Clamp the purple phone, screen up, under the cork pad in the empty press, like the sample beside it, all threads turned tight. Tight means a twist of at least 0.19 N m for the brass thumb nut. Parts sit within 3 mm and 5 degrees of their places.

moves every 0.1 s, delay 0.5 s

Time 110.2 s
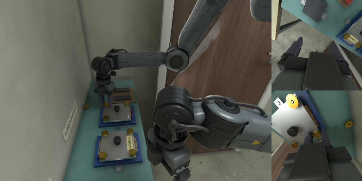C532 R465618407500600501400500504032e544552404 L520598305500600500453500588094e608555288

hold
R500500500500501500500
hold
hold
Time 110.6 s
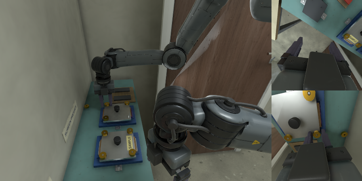C532 R465618406500600500401500485032e544552405 L520598305500600500453500588094e608555288

R500500500500504500500
R500500500500523500500
R500500500500544500500
R500500500500553500500
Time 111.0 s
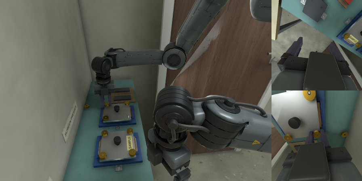C532 R465618406500600500401500486024e544552405 L520598305500600500453500588094e608555288

R500500500500554500500
R500500500500555500500
R500500500500555500500
R500500500500554500500
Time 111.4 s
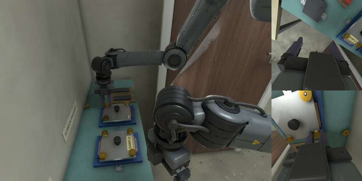C532 R465618406500600500401500510024e546553402 L520598305500600500453500588094e608555288

R500500500500554500500
R499500500500555500500
R500500500500555500500
R500500500500554500500
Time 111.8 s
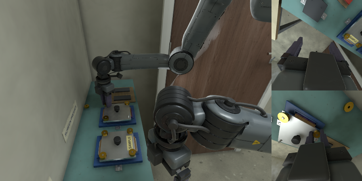C532 R465618406500600500441500581024e551555397 L520598305500600500453500588094e608555288

R500500500500554500500
R500500500500554500500
R500500500500554500500
R500500500500554500500
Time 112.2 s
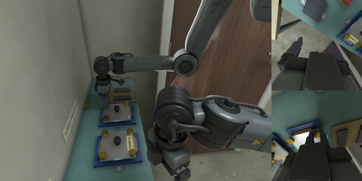C532 R465618406500600500521500598024e554556395 L520598305500600500453500588094e608555288

R500500500500554500500
R500500500500554500500
R500500500500554500500
R500500500500554500500
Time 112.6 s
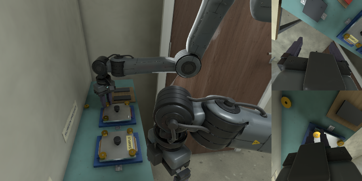C532 R465618406500600500586500550024e554556394 L520598305500600500453500588094e608555288

R500500500500554500500
R500500500500554500500
R500500500500554500500e489497496
R500500500500554500500
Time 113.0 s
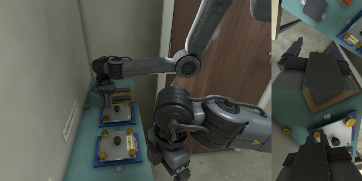C532 R465618406500600500595500470024e552556392 L520598305500600500453500588094e608555288

R500500500500554500500
R500500500500554500500e485493489
R500500500500550500510e489495491
R500500500500531500508
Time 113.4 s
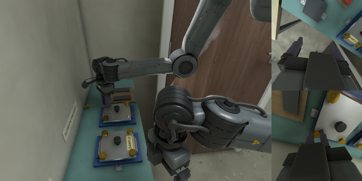C532 R465618406500600500541500409024e547554391 L520598305500600500453500588094e608555288

hold
R500500500500501500500
hold
hold
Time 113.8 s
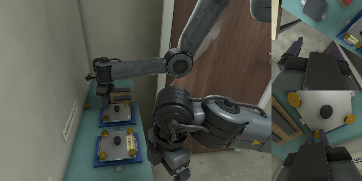C532 R465618406500600500461500408024e541552387 L520598305500600500453500588094e608555288

hold
hold
R500500500500477500500
R500500500500454500500
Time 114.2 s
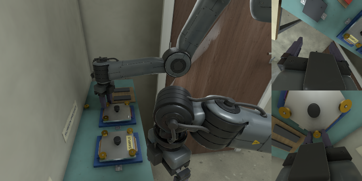C532 R465618406500600500445500416032e541552386 L520598305500600500453500588094e608555288

R501501501500446500500
R500500500499446500500
R500500499499446500500
R500500500500446500500
R500500500500446500500
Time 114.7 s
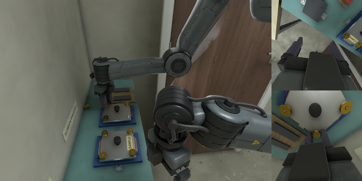C532 R465618406500600500467500406032e543553389 L520598305500600500453500588094e608555288

R500500500499446500500
R500500500499447500500
R500500500499447501500
R500500500500446501500
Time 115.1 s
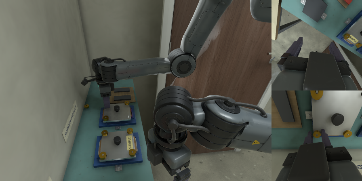C532 R465618406500600500549500413032e549555392 L520598305500600500453500588094e608555288

R500500500500446500500
R500500500500446500500
R499500500500446500500
R500500500500446500500
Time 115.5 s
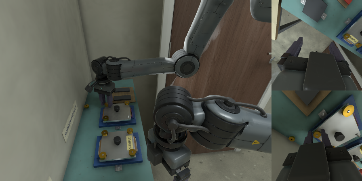C532 R465618406501600500597500477032e553556393 L520598305500600500453500588094e608555288

R500500500499446500500
R500500500499446500500
R500500500500446500500
R500500500500446500500e491497507
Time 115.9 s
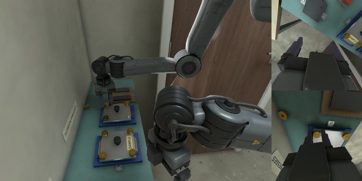C532 R465618406500600500582500557032e554556394 L520598305500600500453500588094e608555288

R500500499500446500500
R499499500500446500500
R500500500500446499500
R500500500500447499500
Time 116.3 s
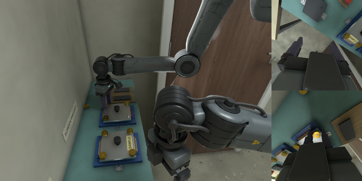C532 R465618406500600500513500599032e553556396 L520598305500600500453500588094e608555288

R500500500499447500500
R500500500499446500500
R500500500500450500500e490495512
R500500500500469500500
